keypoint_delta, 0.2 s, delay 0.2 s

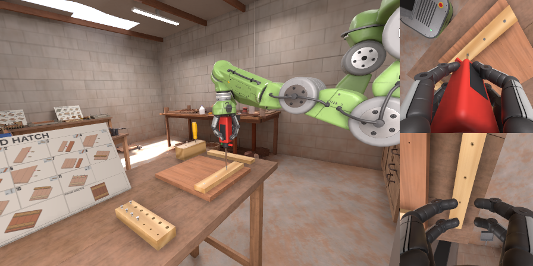R 158 256 981, 0 100 0, 46 0 89, 24, tips 18 -20 130, 18 20 131, -18 20 131, -18 -20 131. L 97 180 732, 3 100 1, -100 3 -7, 18, tips 20 16 144, 18 -18 145, -18 -17 145, -18 18 145. Base. Camera 364, -1 21 98, 100 6 0

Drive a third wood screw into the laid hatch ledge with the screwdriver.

R501500500497500495501500503t500500501i500501500m500500500r500500500 L500507498516500502486501500t497470483i499544472m499543471r499458473 B500500500
